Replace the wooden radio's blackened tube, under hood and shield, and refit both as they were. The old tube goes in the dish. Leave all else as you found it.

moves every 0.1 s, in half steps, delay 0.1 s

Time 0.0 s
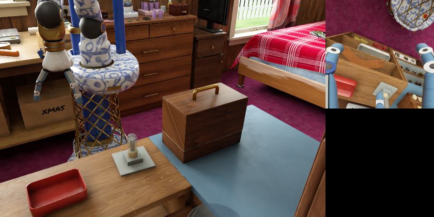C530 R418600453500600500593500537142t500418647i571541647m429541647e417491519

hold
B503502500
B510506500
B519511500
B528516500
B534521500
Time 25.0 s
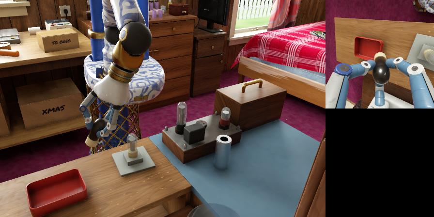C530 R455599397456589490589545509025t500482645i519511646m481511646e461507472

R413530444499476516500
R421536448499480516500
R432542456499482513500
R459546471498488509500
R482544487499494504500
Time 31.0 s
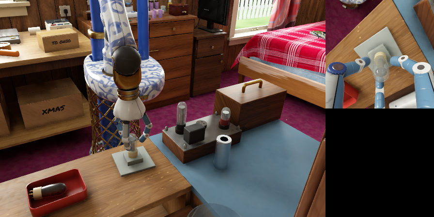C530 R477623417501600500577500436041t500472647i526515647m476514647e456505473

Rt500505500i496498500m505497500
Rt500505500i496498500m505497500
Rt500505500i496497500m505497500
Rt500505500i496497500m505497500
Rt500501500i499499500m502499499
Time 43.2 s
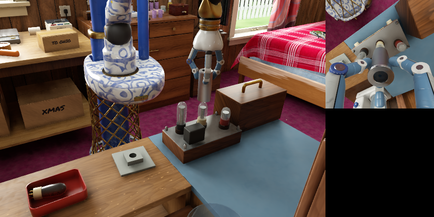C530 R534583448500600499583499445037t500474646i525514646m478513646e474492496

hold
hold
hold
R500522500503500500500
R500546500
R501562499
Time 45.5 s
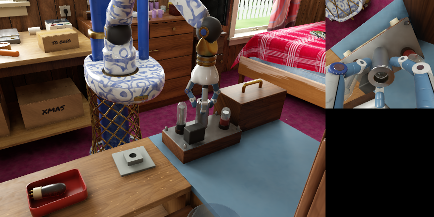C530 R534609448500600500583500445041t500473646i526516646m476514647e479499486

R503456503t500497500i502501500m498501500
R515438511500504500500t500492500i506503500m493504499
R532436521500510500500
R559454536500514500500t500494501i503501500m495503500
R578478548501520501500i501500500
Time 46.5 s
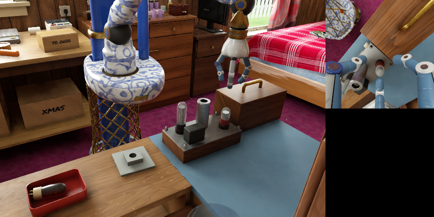C530 R564592467499600500565501424057t500464647i532518647m468518647e494501495

R582490555500520497500
R579492552500520500500e550530510
R572494546500518500500e549532509
R557494535500514497500e537526512
R538494526500510497500
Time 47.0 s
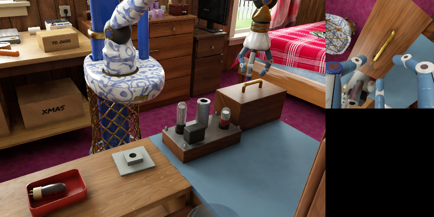C530 R583591479499600500552501414057t500464647i532518647m468518647e506508498

R519498515
hold
hold
hold
R500516500t500504500i498499500m503498500
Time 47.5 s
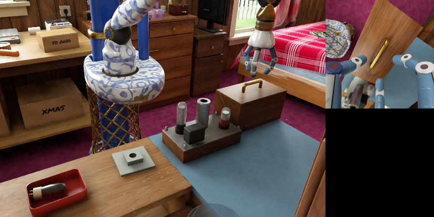C530 R587590482500600500549500413057t500464647i532518647m468518647e509510499

R500534500t500506500i496498500m505497500
R500548500t500506500i496498500
R499552499t500506500i496498500m505497500
R499544499t500506500i496498500m505497500
R500532500t500506500i496498500m505497500
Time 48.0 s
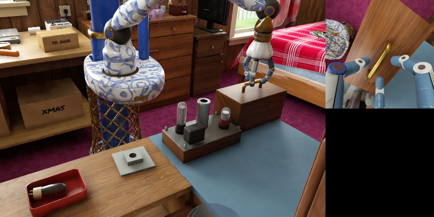C530 R587602482500600500549500413043t500472647i527516646m475515647e511513498

R500518500t500506500i496498500m505497500
Rt500506500i496498500m505497500
Rt500506500i496498500m505497500
Rt500506500i496497500m505497500
Rt500506500i496497500m505497500
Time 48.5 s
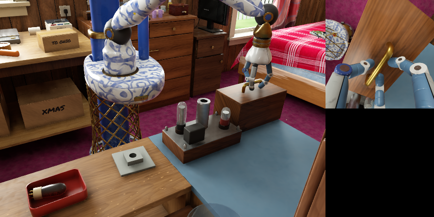C530 R587604482500600500549500413029t500481647i522513646m481511647e512514497

Rt500506500i496497500m505497500
Rt500506500i496498500m505497500
Rt500501500i496498500m505497500
Rt500500499i496498500m505497499
Ri496498500m505497499
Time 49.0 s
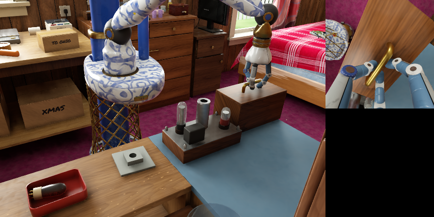C530 R587604482500600500549500413015t500486648i516509647m488507647e512514498

Ri496498500m505497500
Ri496497500
Ri496497500m504497500
Ri495497500m504498500
Ri495498500
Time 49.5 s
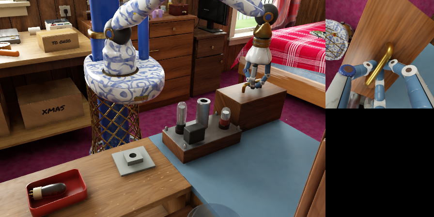C530 R587604482500600500549500413007t500485647i511506647m494504647e512514497

Ri495498500
Ri495497500
Rt500506497i492495495m509494494
Rt500517491i480488484m523487483
Rt500526484i470483472m533482470
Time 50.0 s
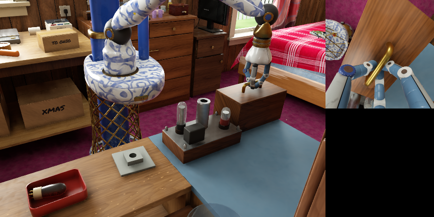C530 R587604482500600500549500413002t500486646i507503647m495502647e512514497

Rt500526483i469483470m534481467
Rt500525483i469484471
R499494501
R499492501t500523484i469485472
hold
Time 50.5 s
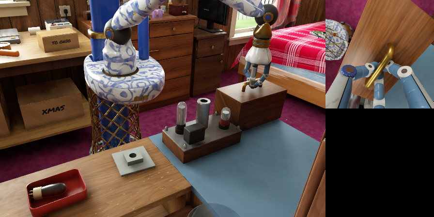C530 R587604482500600500549500413000t500490644i506501645m496500646e512514498

hold
hold
R500480500
R500460500
R497436500
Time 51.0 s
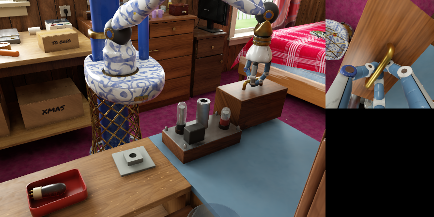C530 R587602482500600500549500413000t500490644i506501645m496500646e511513498

R497416500t500523485
R494398495
R485392489
R469398475
R450410460
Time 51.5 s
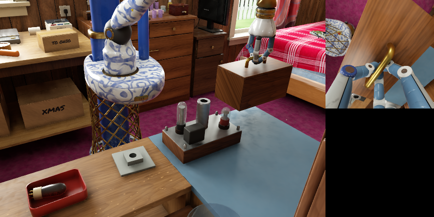C530 R584577480501600500549500413000t500490644i506501645m496500646e507507500

R432432444
R420450436
R414462434
R414468434
R416468432
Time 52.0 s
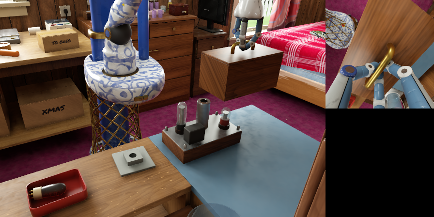C530 R564563465501600500549500413000t500490644i506501645m496500646e492498499

R414468431
R414472431499500501500
R414480434
R425512440
R439550451
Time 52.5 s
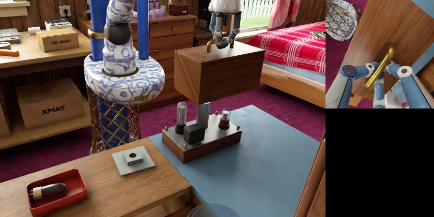C530 R540558445501600500549500413000t500490644i506501645m496500646e478493498

R464578471
R485588489
R499574499e500508482
R500554500
R499526501
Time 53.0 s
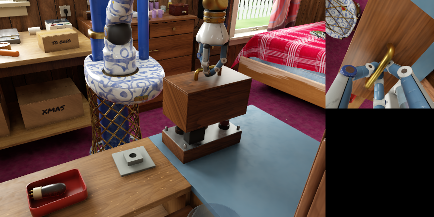C530 R535578441500600500549500413000t500491644i506501645m496500646e477494494

hold
hold
hold
hold
hold
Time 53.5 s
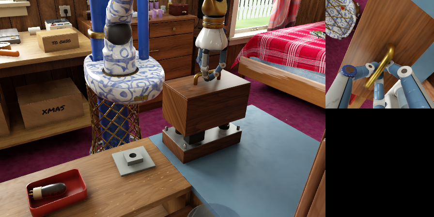C530 R535580441500600500549500413000t500491644i506501645m496500646e477494494

R500498500
hold
hold
hold
R499516501
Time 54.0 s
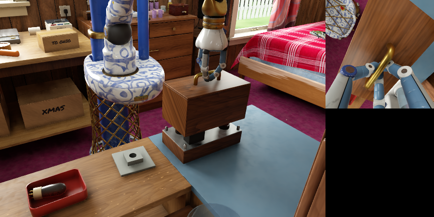C530 R535580441500600500549500413000t500491644i506501645m496500646e477495494

R499534504
R499534504
R499524501
R499518501
R499516501
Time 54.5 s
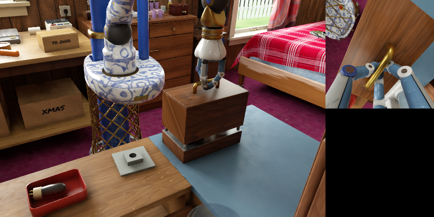C530 R535588441500600500549500413000t500491644i506501645m496500646e478496492

R500514500
R499512499
R499512499
R499512499
hold
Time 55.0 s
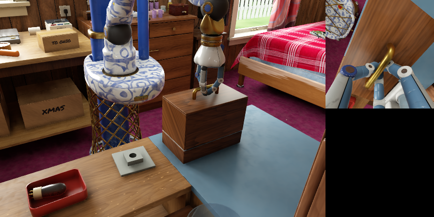C530 R535593441500600500549500413000t500491644i506501645m496500646e479497491

R499500501
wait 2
R499502501t500518488i474488477m528485474
R499504501t500498498i495500493m506498492
R500502500t500474502i522515501m478515500
R500498500t500468503i529520502m471518501
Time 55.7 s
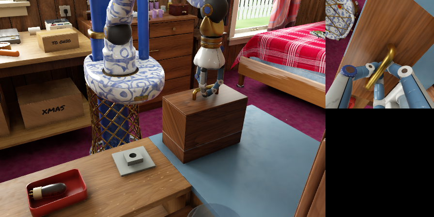C530 R535594441500600500549500413000t500490644i506501644m496501646e479497490

R500496500t500471503i529519504m467520503
R500492500m479512501
R500474500m490506500
R497452503
R491430510
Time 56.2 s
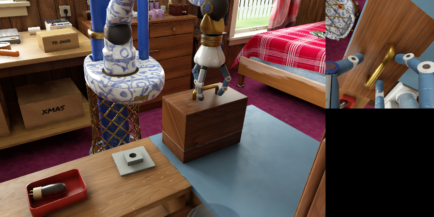C530 R535590441500600500549500413070t500457647i537521647m463521647e478496492

R480418522
R463428545
R448446564
R443456570
R447462565
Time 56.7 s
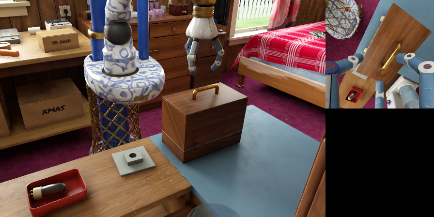C530 R527573450501600499549499413071t500456647i537522647m462522647e470488505

R459470552
R471478536
R484490518
hold
R500500500
